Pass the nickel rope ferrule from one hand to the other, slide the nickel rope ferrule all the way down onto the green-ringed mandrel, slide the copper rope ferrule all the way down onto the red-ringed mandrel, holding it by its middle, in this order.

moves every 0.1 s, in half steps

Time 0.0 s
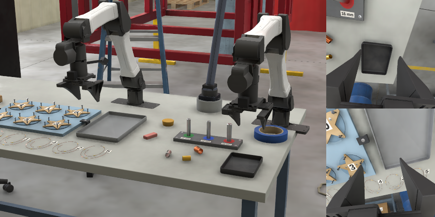C518 R430640705502600504590500455075 L562641638501600502589500455075

R500500500500500500460 L500500500500500500460
R506498492498504494460 L486502502494498502500
R520494480492508485460 L463506503486496505500
R541488456486516469478 L429508510474494510500
R561482433479522452500 L393506515462490515500
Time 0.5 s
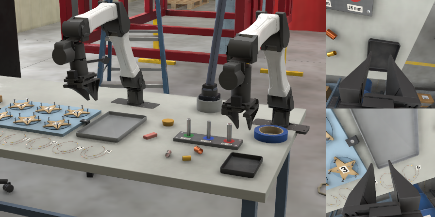C518 R435639700516599497585485450031 L553643639497600491591499458035

R577478415474526440500 L370498519455488519500
R586476407473526433500 L360488520449486521500
R585474409477524435500 L363490520451486520500
R579472414480522435500 L365498523452486518500
R572472425485516441500 L374518524456488517500
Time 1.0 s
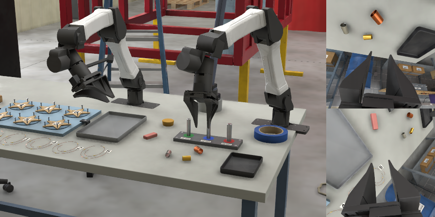C518 R455633679559576473554437443031 L521642643485587453595499469035

R562476437489512448500 L381536523456490517500
R548484452494508460500 L398554518462492515500
R530490468497504473500 L421564517472492511500
R518498481500502484500 L445558514481494509500
R508502491 L463544509488496505500
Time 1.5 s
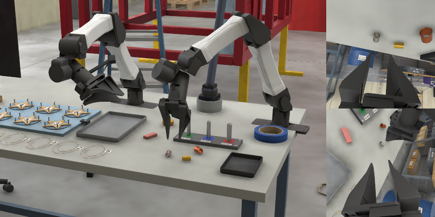C518 R463629671574558467534424444031 L501654647480571432597503475035

L480526504493498501500
L491514502
hold
hold
L496516498500500500500
L495528497
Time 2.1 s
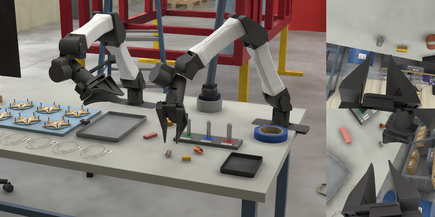C518 R463629671574558466534424444031 L500656646481569431597503476035

L492538497501498501500
L493542495
L495540494
L499532493
L502522493
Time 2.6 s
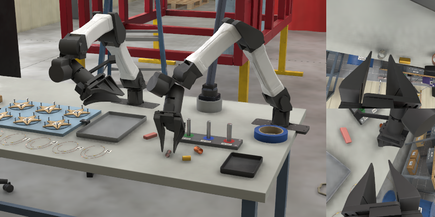C518 R463629671574558466534424444031 L498663645481569431597504476035

hold
hold
L503508500501500499478
hold
hold
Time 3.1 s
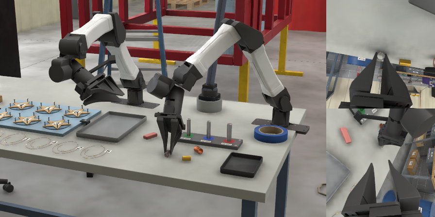C518 R463629671574558466534424444031 L498664645480569431597504477015

hold
hold
L504508499501500499497
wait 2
L500488503500500500500
L498464507501502501500
L505438509504510504500
L506414516508520512500
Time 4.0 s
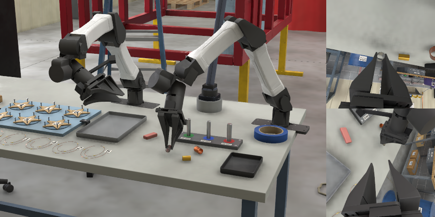C518 R463629671574558466534424444031 L499658646477571433596505473015

L500390530514538525500
R504504499 L498384537519554537500
R511506498503500497500 L500408543522562540500
R520506496504500496500 L503440546523564538500
R537500491507500496500 L504466550525566537500
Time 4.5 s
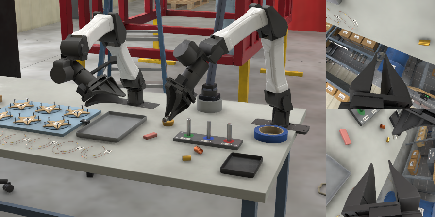C518 R464630671575558467533425443031 L498637654438567460574534442015

R553498488510500496500 L504472550526568538500
R568500480513500497500 L506470546525566540500
R575502473514502495500 L505464541522560537500
R574498472513502497500 L505462533518550532500
R567498476510500496500 L504468523514540525500
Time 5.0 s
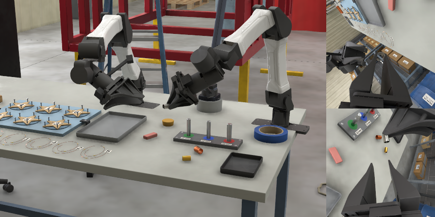C518 R481629665577558473530430435031 L499630665412546514521563425015

R556498479510500496500 L502474514510528518500
R548502482509500498500 L501482507508518512500
R536504487507500499500 L501490504
R525504492504500499500
R513502494 L499498499500502500500
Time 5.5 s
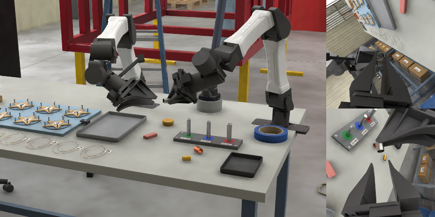C518 R490629663578558476529433432031 L500627667411539526508567427015

hold
hold
hold
R510502502
R521500506500500497500
R529500509
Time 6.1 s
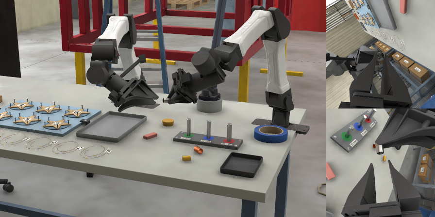C518 R491629663578557476528433431031 L499627667412539526508567427015

R534498508500500497500
R531496508
R525498507
R519498507
R515498505
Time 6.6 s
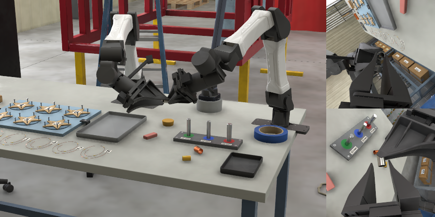C518 R498630664579556476527433431031 L500627667412539526508567427015

R510498502
hold
hold
R501498501499500501481
hold
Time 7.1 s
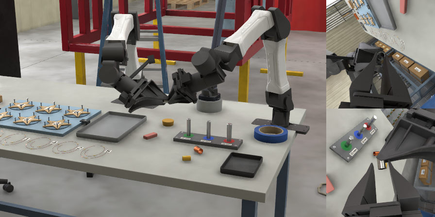C518 R498630664579556476527433431020 L500627667412539526508567427015

hold
R503500503501500501500
hold
R500498503501500501496
hold
hold
L500500497500500500514
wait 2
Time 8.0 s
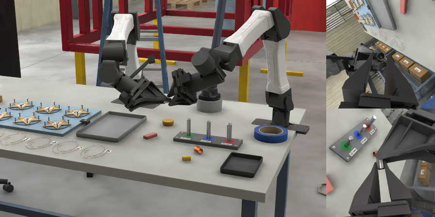C518 R498630664579556476527432432015 L500627667412539526508567427029

hold
L501500499
R492500499 L513500502
R485500498 L527504506503498497509
R489504502492496509500 L540514502512488487500
R495510507483492523500 L543522491523476474500
R509518516472488541500 L538532477532464461500
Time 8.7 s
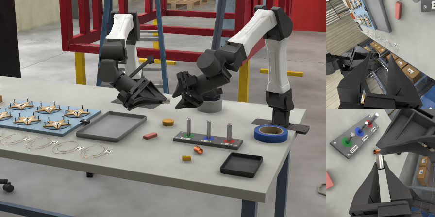C518 R497631665576560476533431435015 L505629667413544523519571432038

R524522524461484556500 L530540468540458451500
R535522530455480561500 L526544463546454446500
R535518530454478562500 L526550460549450443500
R531520529454478562500 L529552463549448441500
R531522529454480565500 L532552466547450442500
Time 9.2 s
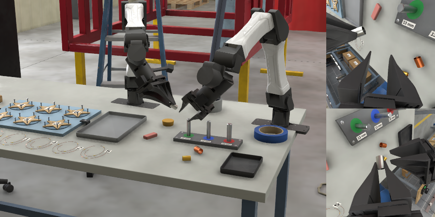C518 R504636671548579461572440467015 L512640659432572515568569476038

R529522530455480564500 L532550466547450442500
R529520530457480563500 L535550467549450443500
R530518527457482560500 L532548466547452445500
R528516526458482558500 L530544471544454447500
R526510523464484550500 L526540475540460451500
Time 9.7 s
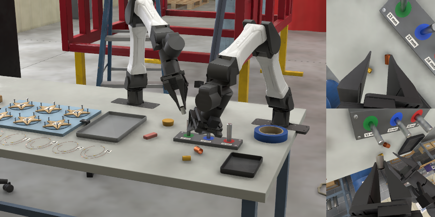C518 R511642677516576437597477496015 L519651652462589525591531528038

R520506520471488539500 L522532480534466460500
R516504515479492527500 L516524485523476472500
R509502510486494518500 L512514489514484482500
R505500506492496509500 L507508493508492491500
hold
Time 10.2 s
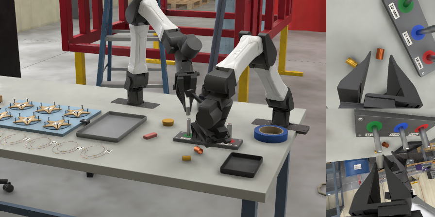C518 R514643680505568427600498505015 L523656649475590535588506548038

hold
R500496500499500501500
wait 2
R503502500497500503500
R503510497496502504500
R503518497
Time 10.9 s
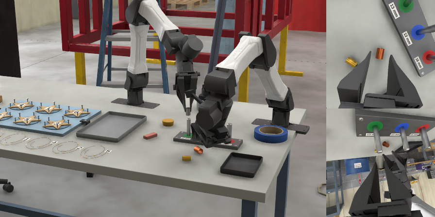C518 R515644680503567426600500504015 L523656649475590536588505548038

R500524497
R500522497499500501500
R502516496501500501500
R499516496507500502500
R500522500515500505500
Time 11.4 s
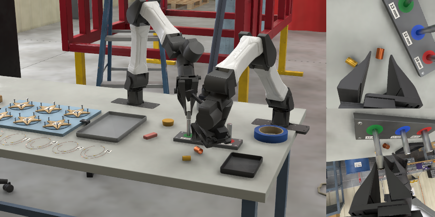C518 R515647679502566425600501503015 L523656649475590536588505548038

hold
R500514506
R498508507506500500500
R497508505
hold
R500508506
R498514504507500502500
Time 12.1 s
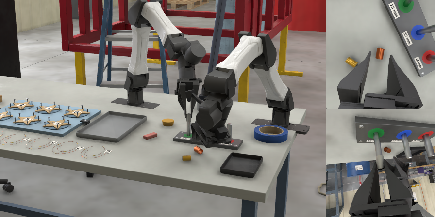C518 R515649678501570428600502503015 L523656649475590536588505548038

R500524503510500502500
R503542503510500502500
R503556503508500501500
R501560504
R501554507
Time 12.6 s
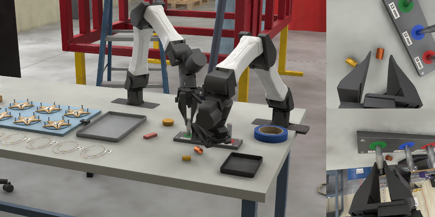C518 R515657678500573431600503503015 L523656649475590536588505548038

R500540506
R498530504
hold
hold
hold
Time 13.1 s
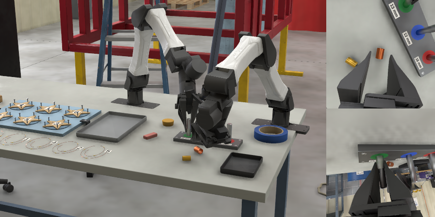C518 R515661678500572431600503503015 L523656649475590536588505548038

R500510506504498499514
hold
hold
R498510507503500500500
R497506505
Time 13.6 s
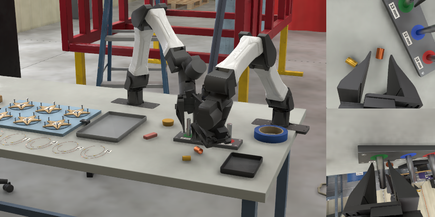C518 R515661679501573431600502504029 L523656649475590536588505548038

R496486501500502500500 L500504497
R500460500499502501500 L500508497
R497424500 L501518499
R494398505497502500500 L501530504501498499500
R473392508501502499500 L502542506
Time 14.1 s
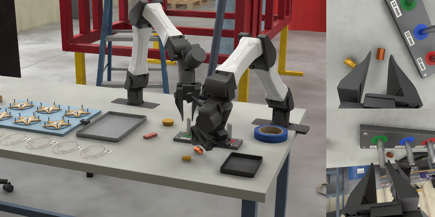C518 R513649680499573432600504502029 L522659650475590536588505548038

R447408510504502499500 L501546507
R433450512508502501500 L498542507503500500500
R431492513511502501500 L497532508
R449512508508502501500 L498520507
R469512504
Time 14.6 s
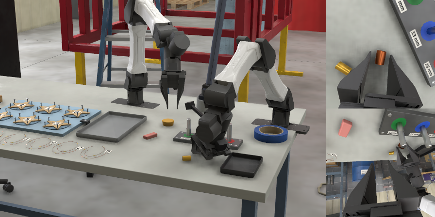C518 R500642681498577437600504501029 L522666650475590536587505548038

R484506500
hold
R497498500499500499500
L498508504501500499477
hold
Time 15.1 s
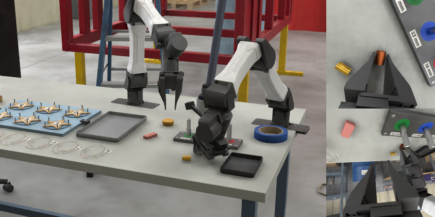C518 R499643681498577437600503500029 L522666651475590536587504548025

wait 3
L497508503500500500496
hold
hold
L499488499500500500500
L502468496496500501500
L506454500485504498500
L512448508469508495500
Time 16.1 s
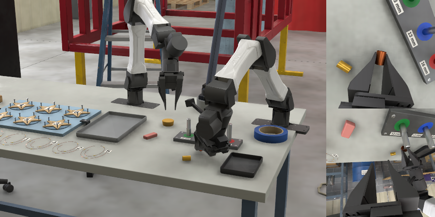C518 R499643681498577437600503500029 L523662651477591534588505548018

L527450516448512493500
L537456526430516490500
L543460531420518488500
L548460530419518487500
L551460530420518485500
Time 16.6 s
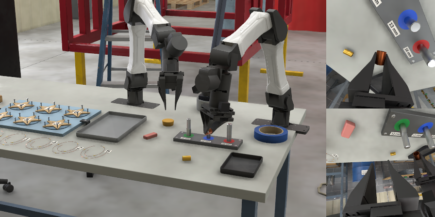C518 R499643681498577437600503500029 L531651656486598484594519529018

L551458530419518484500
L548456530417520485500
L548458530417518488500
L546468528420518488500
L542480527426516488500
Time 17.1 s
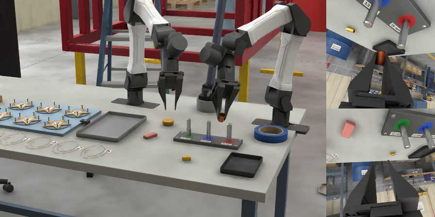C518 R499643681498577437600503500029 L542641664489569429598518502018

L535492525435514490500
L529498520448512493500
L520500514461510495500
L511500509473506497500
L505500506486504499500
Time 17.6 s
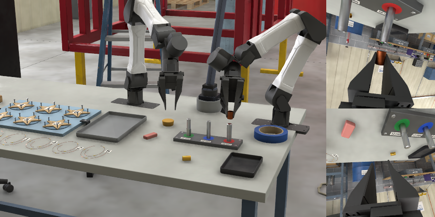C518 R499643681498577437600503500029 L548641668486538409599509489018

hold
hold
hold
L499510499499502499500
L500522497497502497500
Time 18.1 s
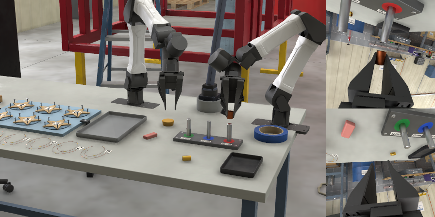C518 R499643681498577437600503500029 L549641668486536408599509488018

L499528499
L499526499
L499518499
L499512496501500499500
L499516496507500496500
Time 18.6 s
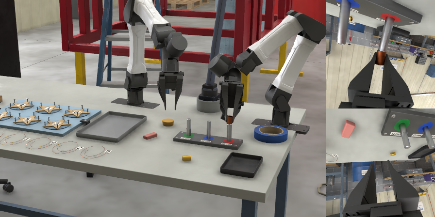C518 R499643681498577437600503500029 L548645668485535408599508487018

L499520499513500494500
L497514503513500494500
L497506503507500496500
hold
hold
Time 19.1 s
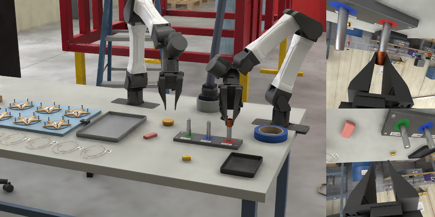C518 R499643681498577437600503500029 L548648667487540409599505488018

L499506501504502499509
L497512500506502498500
L494524500512502495500
L494534500517502495500
L494538500524502497500
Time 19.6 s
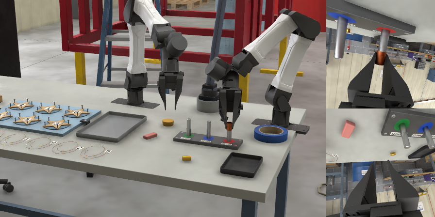C518 R499643681498577437600503500029 L548652667488546412599503487018

L492540499527502500500
L494540500526502499500
L497538503520500498500
L498528504513500499500
L501522504507500499500
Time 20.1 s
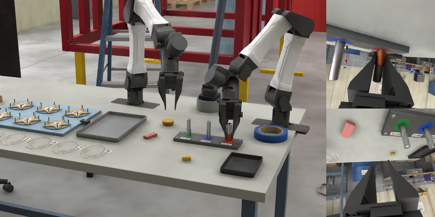C518 R499643681498577437600503500029 L548660667488560421599503487018

hold
L503512503
hold
hold
L503512503504500499514
hold
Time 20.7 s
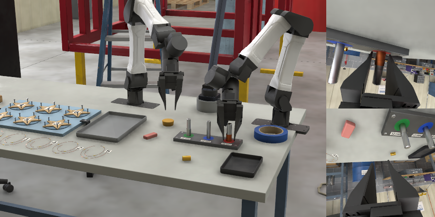C518 R499643681498577437600503500029 L548661667488561421599503487032

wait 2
L501498507
L498480513501500501500
L499454523499500501500
L495424537
L499410547
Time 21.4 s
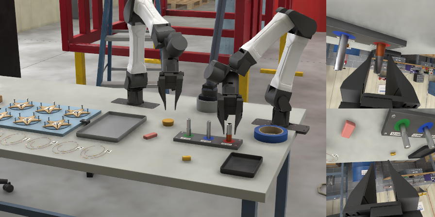C518 R499643681498577437600503500029 L548655671488561422599503487032

L506412549500500503500
L509428540
L508448527
L503468516
hold
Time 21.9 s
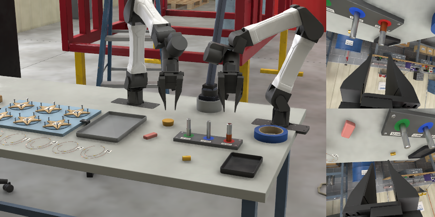C518 R499643681498577437600503500029 L549640679488561422599504487032

L500490503
hold
hold
hold
hold
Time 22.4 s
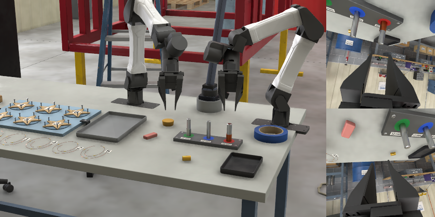C518 R499643681498577437600503500029 L549640680488561422599504487032

hold
hold
hold
